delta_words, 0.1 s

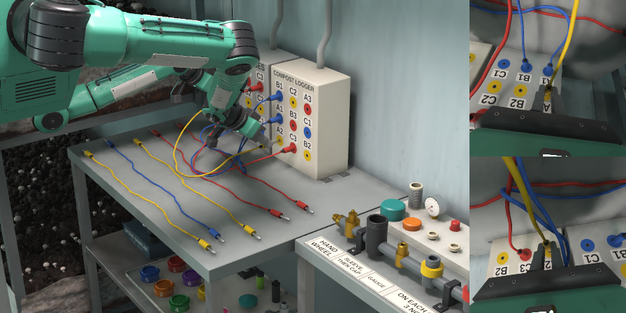R 58 872 1970, 60 71 38, -54 0 84, 13. L -61 805 2150, 59 71 39, -55 -1 84, 13. Base. Camera 1800, -1 42 91, 100 3 0

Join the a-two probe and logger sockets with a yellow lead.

R right 6 up 1 away 5 tipaway 0 close 11 L right 5 down 1 away 3 tipaway 0 close 13 B500500500
